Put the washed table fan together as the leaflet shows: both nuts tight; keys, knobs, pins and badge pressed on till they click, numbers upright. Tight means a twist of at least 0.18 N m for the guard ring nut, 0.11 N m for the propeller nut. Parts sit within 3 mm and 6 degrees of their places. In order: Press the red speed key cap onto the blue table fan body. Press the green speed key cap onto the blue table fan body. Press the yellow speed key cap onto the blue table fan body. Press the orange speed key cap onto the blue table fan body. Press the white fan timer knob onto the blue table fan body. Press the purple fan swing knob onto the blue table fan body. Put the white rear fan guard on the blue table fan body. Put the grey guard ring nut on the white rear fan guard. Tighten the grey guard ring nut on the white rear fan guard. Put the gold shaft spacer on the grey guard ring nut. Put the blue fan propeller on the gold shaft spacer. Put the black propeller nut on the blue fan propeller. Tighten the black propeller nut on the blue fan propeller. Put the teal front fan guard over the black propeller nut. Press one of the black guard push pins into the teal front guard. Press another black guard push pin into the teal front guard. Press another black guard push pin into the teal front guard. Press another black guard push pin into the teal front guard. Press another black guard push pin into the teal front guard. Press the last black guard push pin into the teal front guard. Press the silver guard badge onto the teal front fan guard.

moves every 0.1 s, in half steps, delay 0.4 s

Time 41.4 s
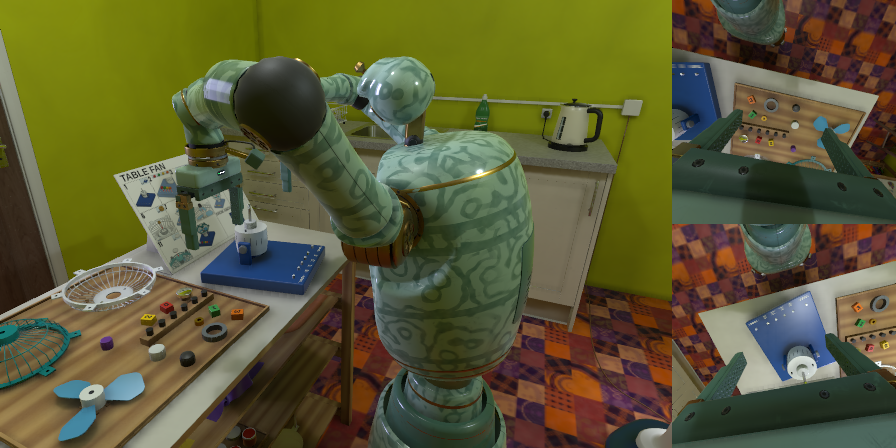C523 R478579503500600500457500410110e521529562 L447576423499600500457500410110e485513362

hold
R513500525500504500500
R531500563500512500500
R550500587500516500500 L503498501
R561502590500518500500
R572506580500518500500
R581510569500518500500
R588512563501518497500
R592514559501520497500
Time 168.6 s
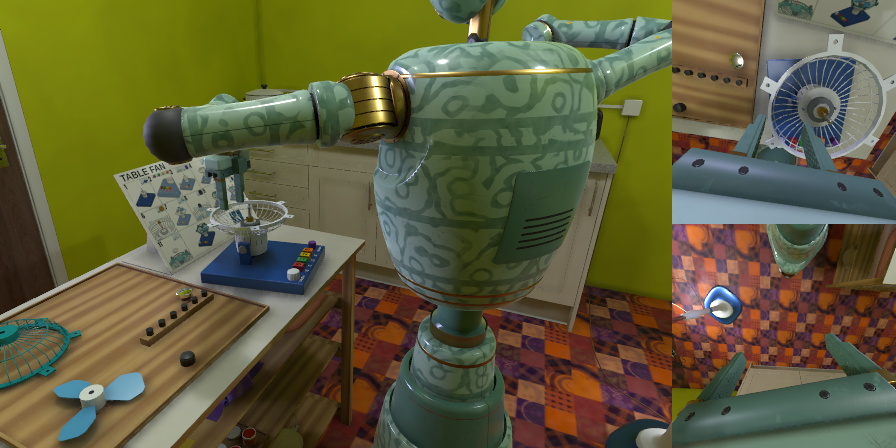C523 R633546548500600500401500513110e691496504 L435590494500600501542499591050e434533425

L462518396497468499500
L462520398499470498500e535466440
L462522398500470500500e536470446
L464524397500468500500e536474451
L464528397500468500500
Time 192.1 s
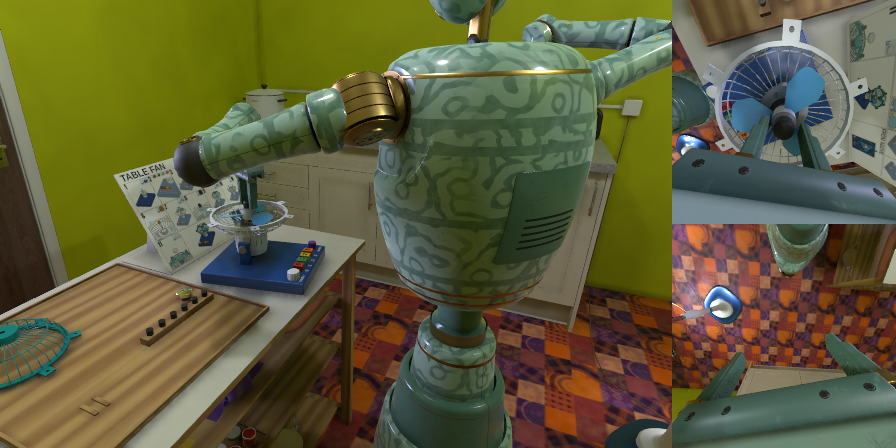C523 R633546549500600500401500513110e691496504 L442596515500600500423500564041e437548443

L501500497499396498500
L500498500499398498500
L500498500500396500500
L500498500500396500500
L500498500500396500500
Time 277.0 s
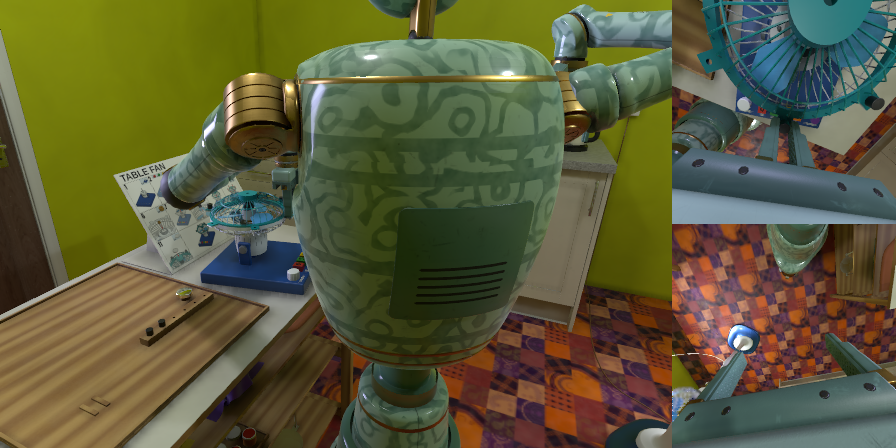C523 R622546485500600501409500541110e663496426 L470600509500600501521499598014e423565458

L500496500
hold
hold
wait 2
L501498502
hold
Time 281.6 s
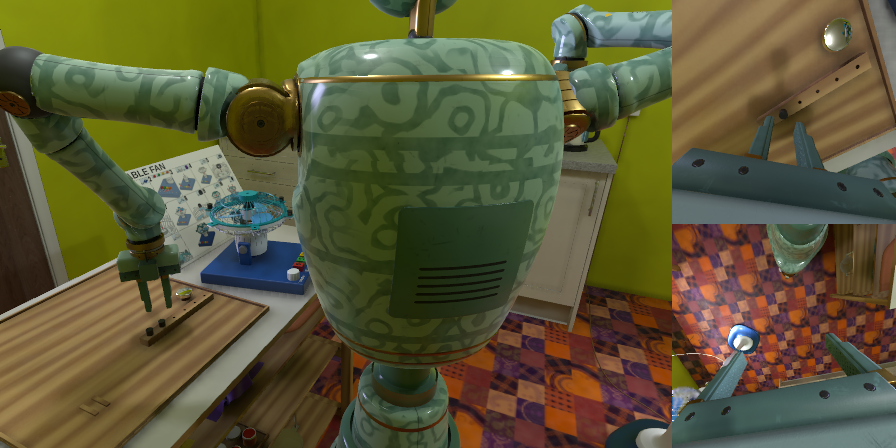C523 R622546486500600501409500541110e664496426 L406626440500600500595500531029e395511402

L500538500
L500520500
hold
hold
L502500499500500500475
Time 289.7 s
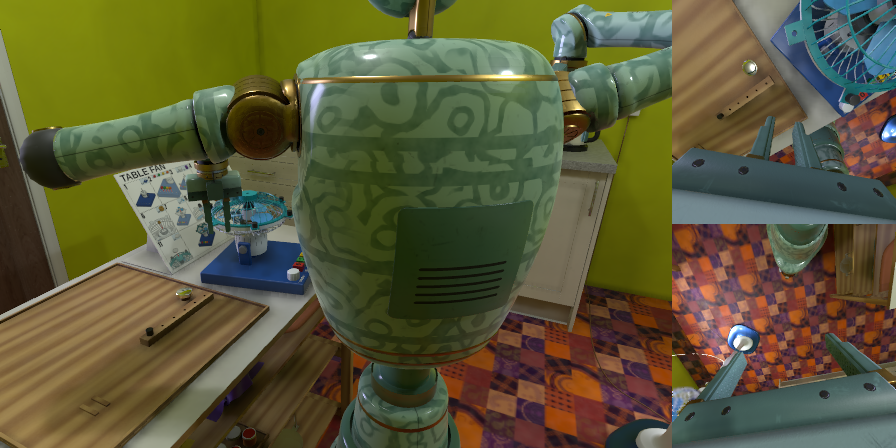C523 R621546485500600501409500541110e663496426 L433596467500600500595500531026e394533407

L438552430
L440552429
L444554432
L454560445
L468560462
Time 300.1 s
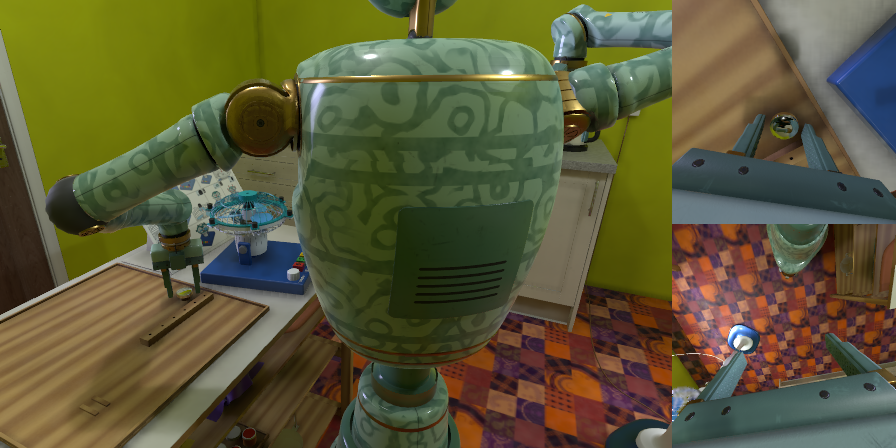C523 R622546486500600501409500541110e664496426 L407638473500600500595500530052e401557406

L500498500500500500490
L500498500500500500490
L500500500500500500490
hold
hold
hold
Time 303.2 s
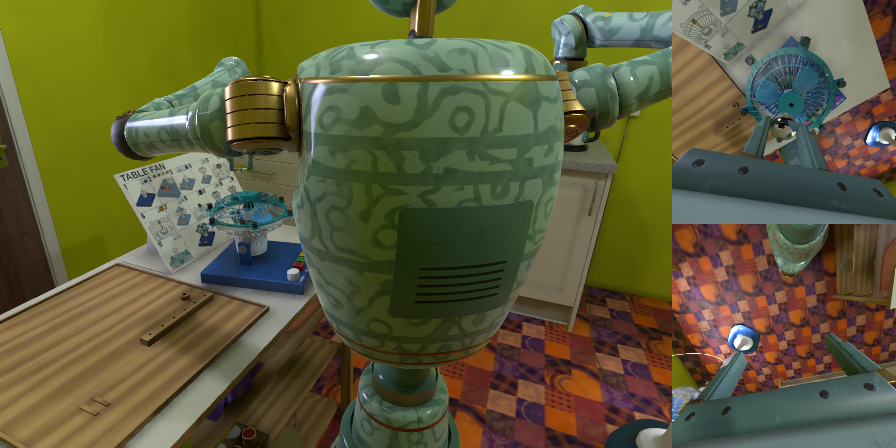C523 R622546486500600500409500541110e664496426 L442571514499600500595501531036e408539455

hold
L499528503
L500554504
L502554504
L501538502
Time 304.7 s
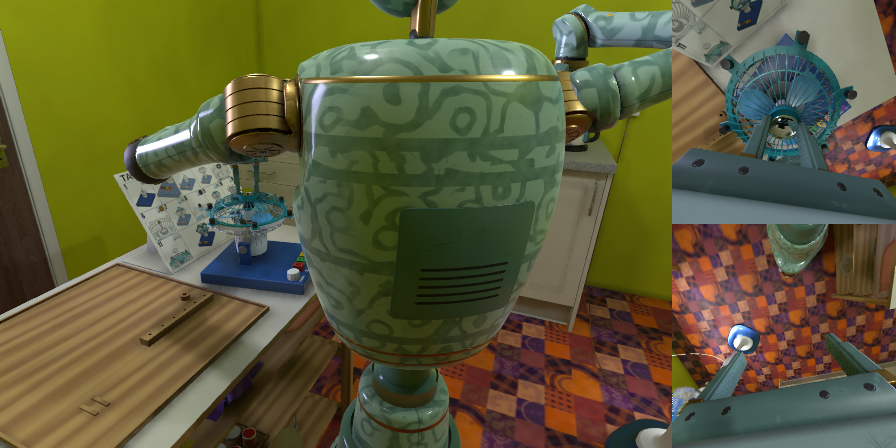C523 R622546485500600501409499541110e664496426 L442587515500600501595500531036e410551453

hold
L500490500
hold
L500494500
L500496500
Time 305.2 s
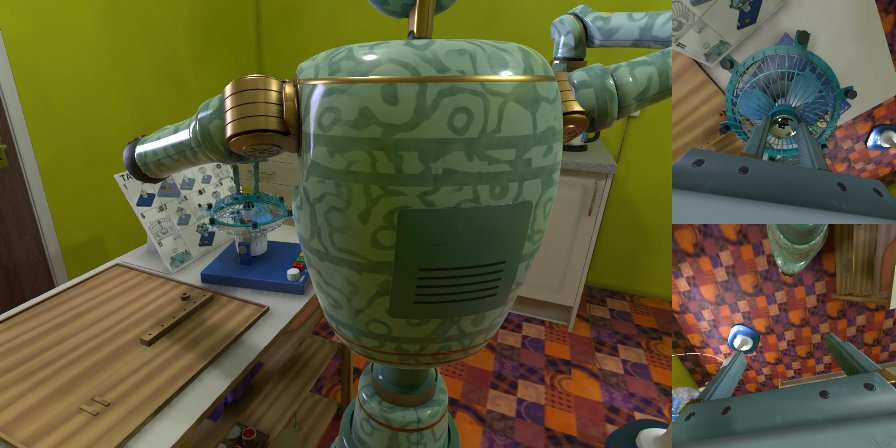C523 R621546486500600500409500541110e664496426 L442587515500600500595500531036e410550453

hold
hold
L500496500500500500513
hold
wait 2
L500498500
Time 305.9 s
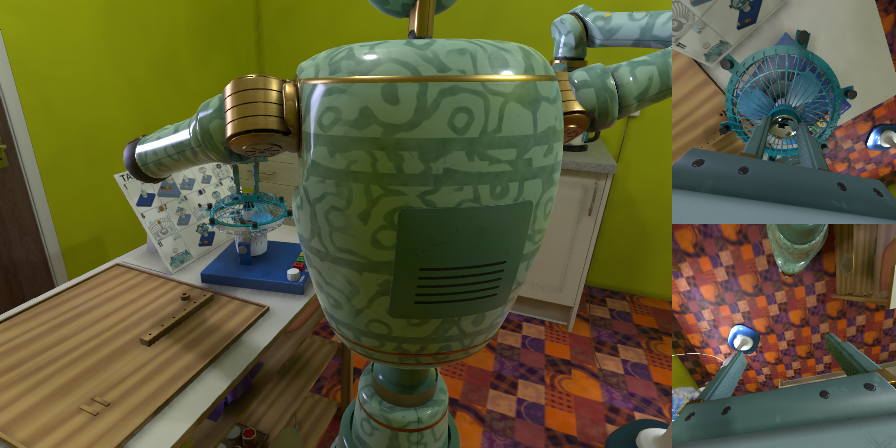C523 R621546486500600501409500541110e664496426 L442587515500600500595500531036e410550453

L500480500
L500456496500500500521
L497436481
L493430463
L487446433
L483470408498500501500
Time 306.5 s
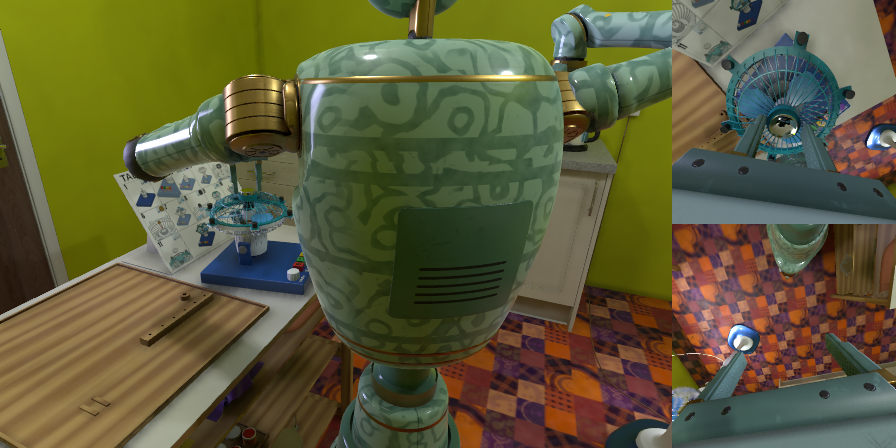C523 R621546486500600500409500541110e664496426 L442584515500600500595500531051e409547454

L482482397
L482484397
L481482395
L484484401
L490490436
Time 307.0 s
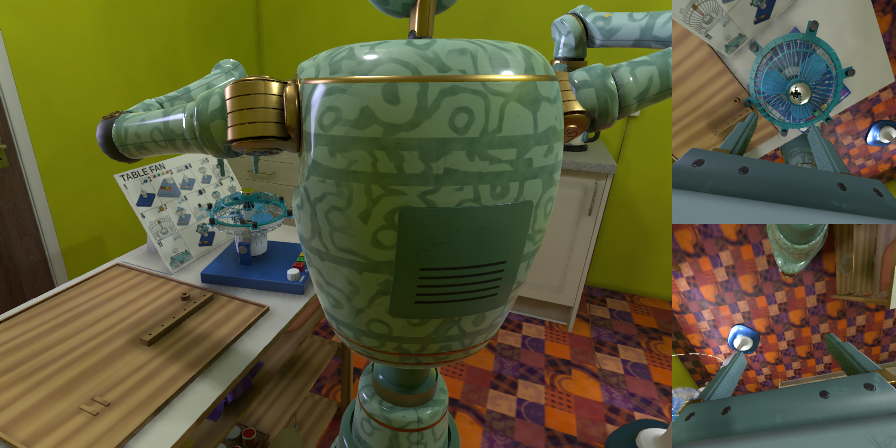C523 R622546486500600500409500541110e664496426 L439571500499600501595500531070e399536440

hold
hold
hold
hold
hold
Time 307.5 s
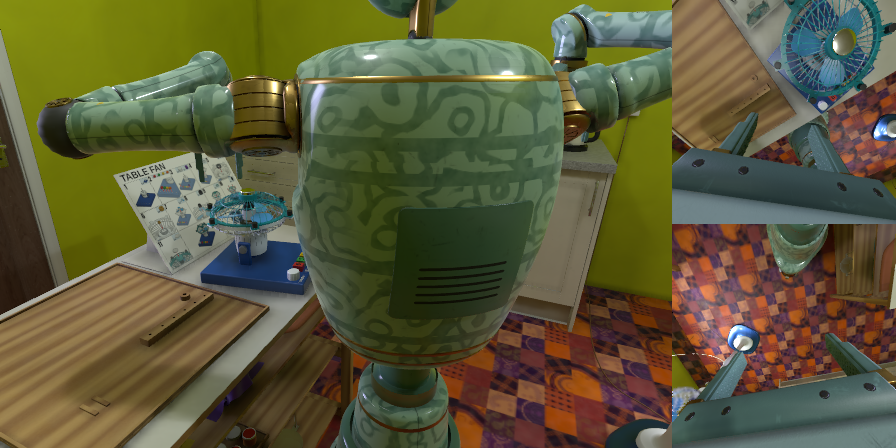C523 R622546485500600501409500541110e664496426 L435567478499600501595500531070e394530422

L499500498
L499500498
hold
hold
hold
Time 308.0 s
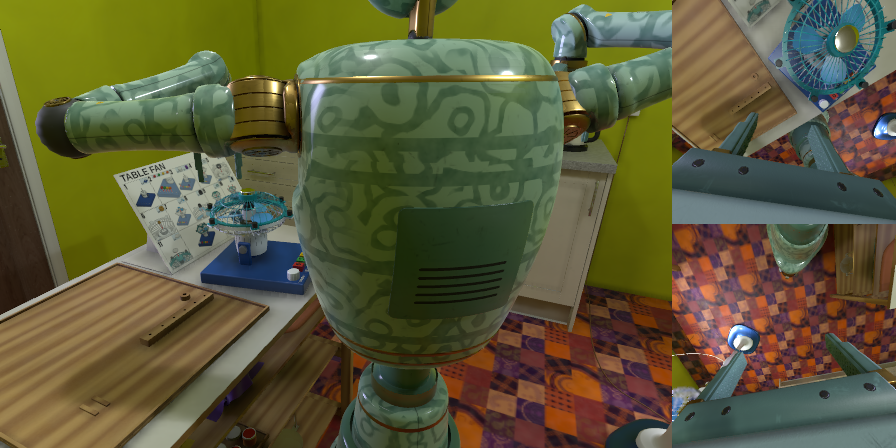C523 R622546485500600501409500541110e664496426 L435567478500600500595500531070e394530422

hold
hold
hold
hold
hold
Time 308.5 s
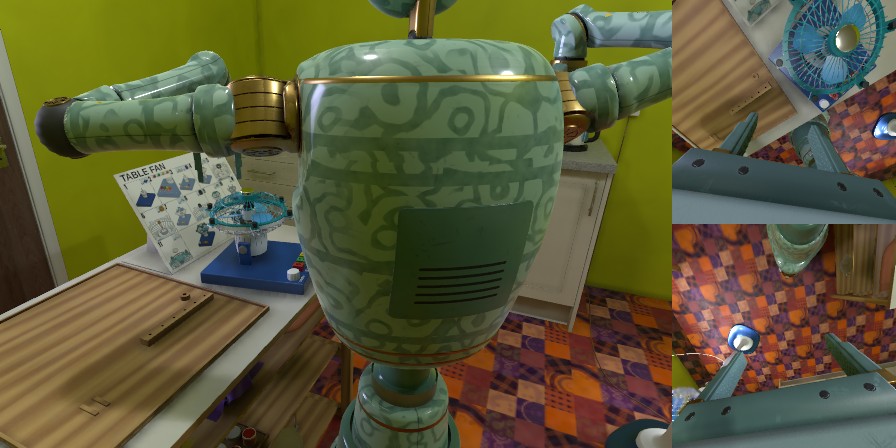C523 R622546486500600501409500541110e664496426 L435568478500600500595500531070e394530422

hold
hold
hold
hold
hold
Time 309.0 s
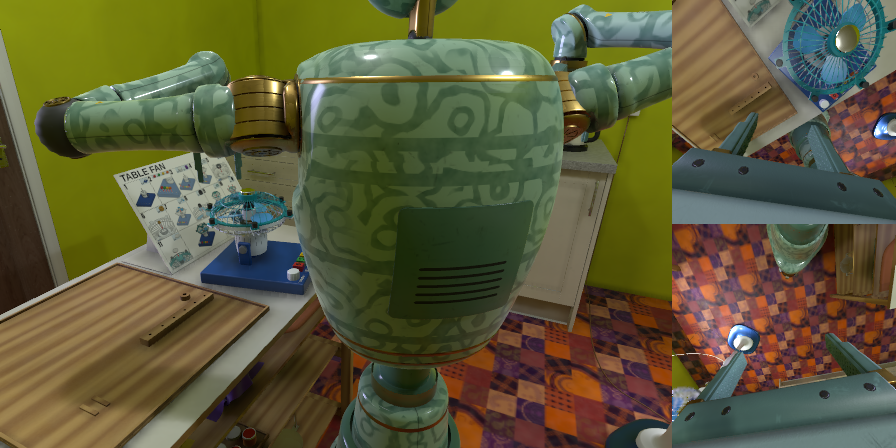C523 R622546486500600501409500541110e664496426 L435568478500600500595500531070e394530422

done
